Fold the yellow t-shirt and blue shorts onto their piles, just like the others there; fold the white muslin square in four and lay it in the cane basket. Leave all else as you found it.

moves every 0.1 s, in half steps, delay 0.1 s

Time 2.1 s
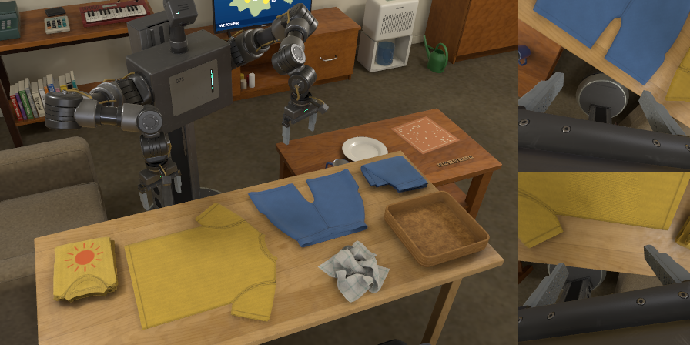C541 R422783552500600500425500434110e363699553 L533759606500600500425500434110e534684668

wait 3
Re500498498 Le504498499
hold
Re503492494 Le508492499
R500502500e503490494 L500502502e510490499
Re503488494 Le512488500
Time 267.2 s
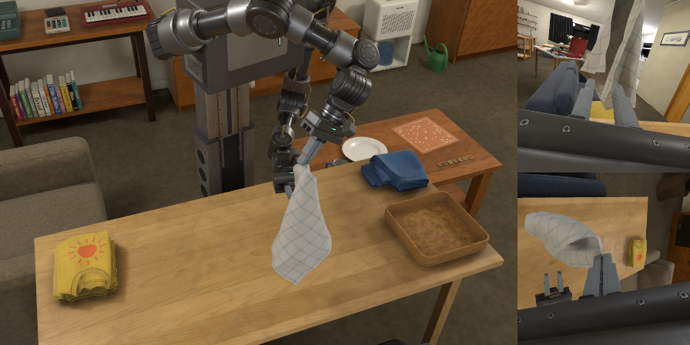C541 R525700495450582471429443459002e507618535 L529756522517485403402500483027e530752651

Le558504478
Le556502474
L499498490498498500500e537500467
L502492472498492500500e504496458
L506488456498488500500
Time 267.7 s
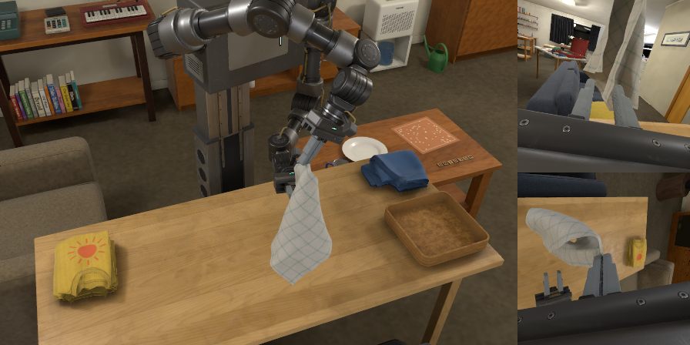C541 R526700495450582471429443459002e507618535 L530756521518485403402500482027e543753645

L509488455498490500500
L512492457498492500500
L511494463498492500500
L510496471e493492465
Le503496478
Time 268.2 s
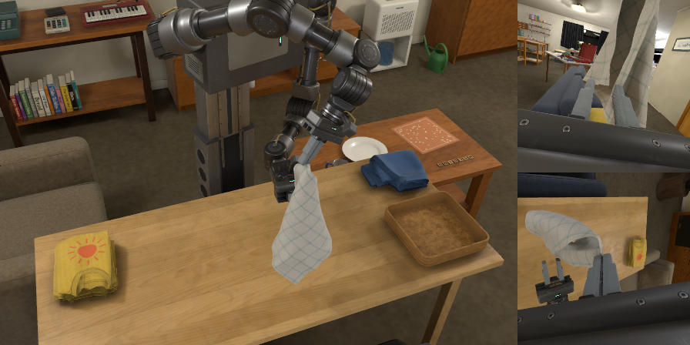C541 R526700495450582471429443459002e507618534 L532754510526483405404500473027e538751634

L501498496500498500500
hold
L500500502500500500500
hold
L500500500
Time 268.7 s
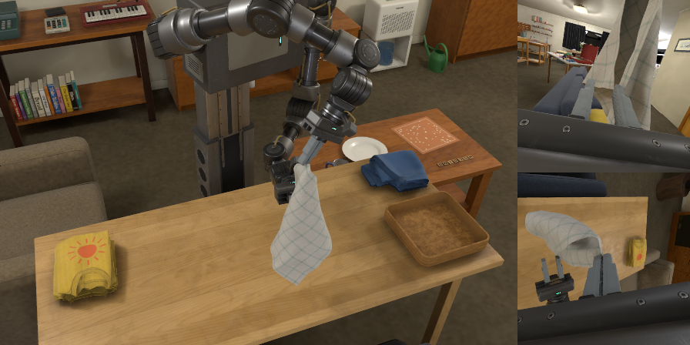C541 R526700495450582471429443459002e507618534 L533754510527483405404500473027e538750631

hold
hold
hold
hold
hold
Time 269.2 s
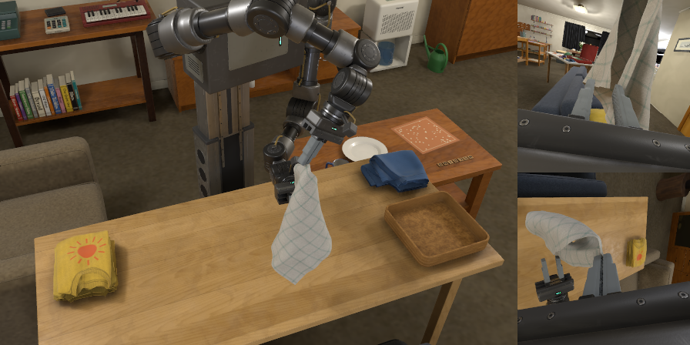C541 R526700495450582471429443459002e507618534 L533754509527483405404500473027e538750631

hold
hold
hold
hold
Le520498487
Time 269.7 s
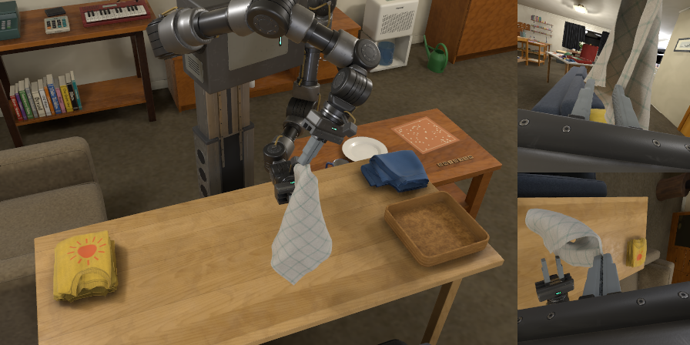C541 R526700495450582471429443459002e507618534 L533754509527483405404500473027e538750631

Le536496475
Le543492468
Le537490465
Le536488463
Le534488462
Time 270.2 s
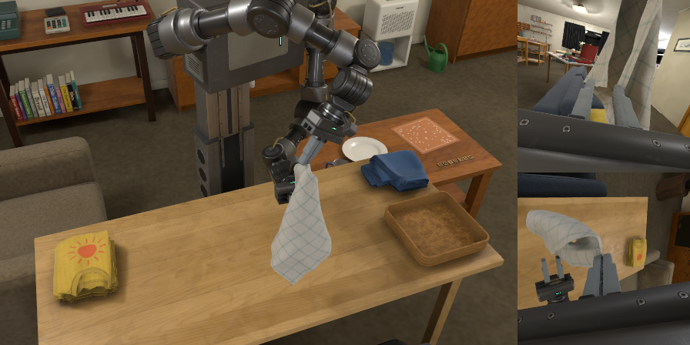C541 R526700495450582471429443459002e507618534 L533754509527483405404500473027e548748623

L498500500e523488467
L494500497e507492479
L491498495
L491498493
L494496489
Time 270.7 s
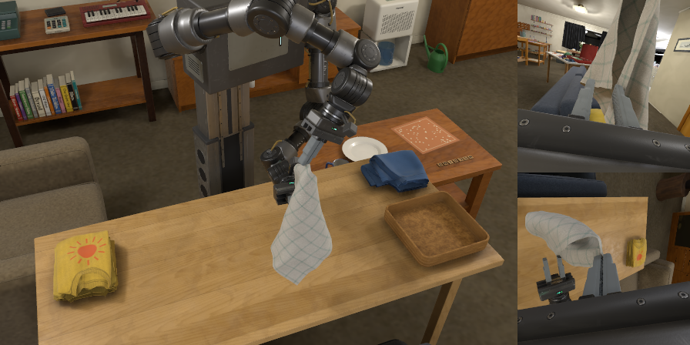C541 R526700495450582471429443459002e507618535 L532754509527483405404500473027e550747619

L498496486
L502494484
L505496482
L507496481
L509494481
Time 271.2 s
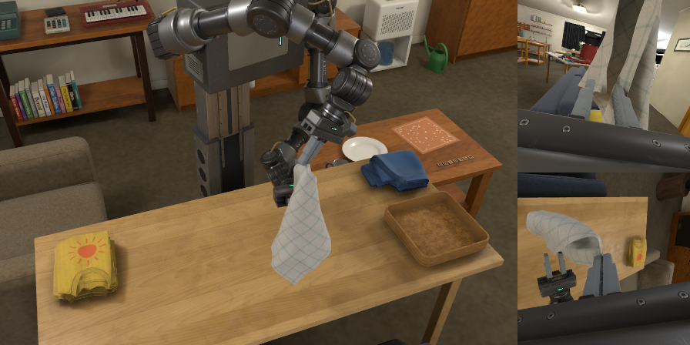C541 R526700495450582471429443459002e507618535 L532753505527483405404500473027e549746616

L509494483
L506496487
L505498491
hold
hold
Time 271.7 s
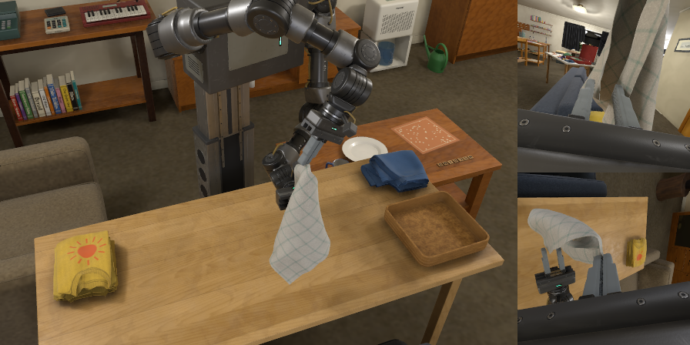C541 R526700495450582471429443459002e507618535 L534752501527483405404500473027e549744614

hold
hold
L500500500500500500497
hold
hold
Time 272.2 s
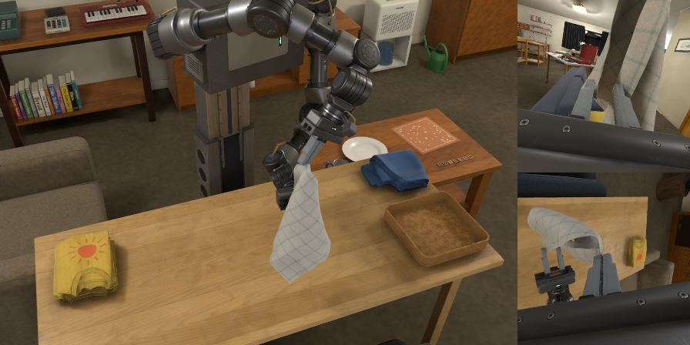C541 R526700495450582471429443459002e507618535 L534752501527483405404500473027e549744614

hold
L502500502500500500496
L504500503500500500489
L506500503
L506500501500500500496
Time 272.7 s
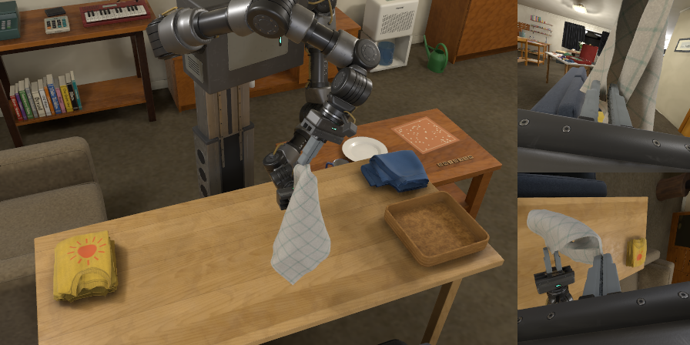C541 R526700495450582471429443459002e507618535 L534752501527483405404500473013e549744614

L506500501
L506500503500500500492
L506500503
L506500503
hold
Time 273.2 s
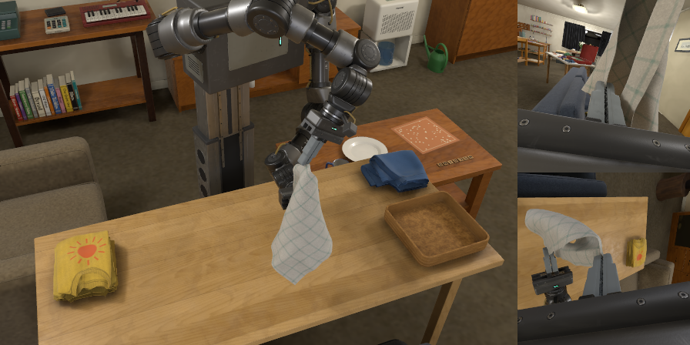C541 R526700495450582471429443459002e507618535 L536752502527483405404500473002e551745614

hold
hold
hold
hold
hold
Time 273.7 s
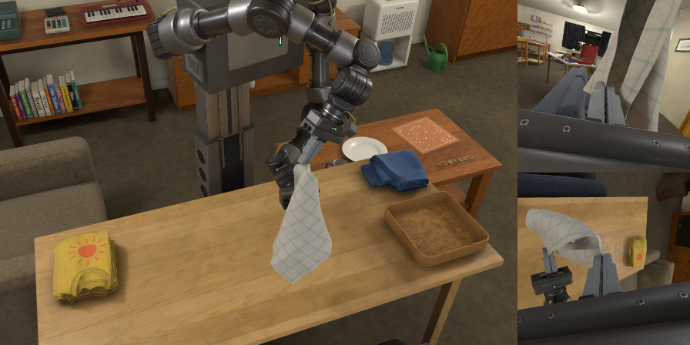C541 R526700495450582471429443459002e507618535 L536752502527483405404500473002e551745615

hold
hold
hold
hold
hold
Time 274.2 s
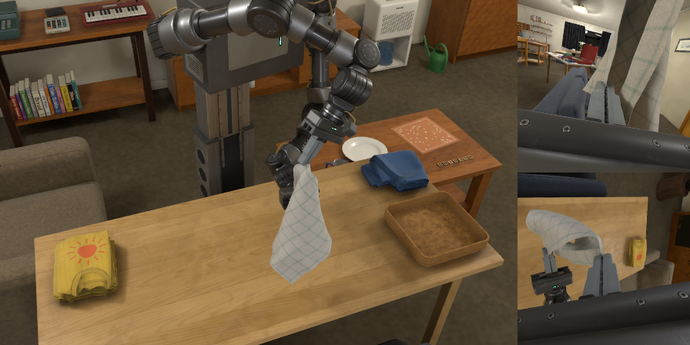C541 R526700495450582471429443459002e507618535 L536752502527483405404500473002e551745615

hold
hold
hold
hold
hold
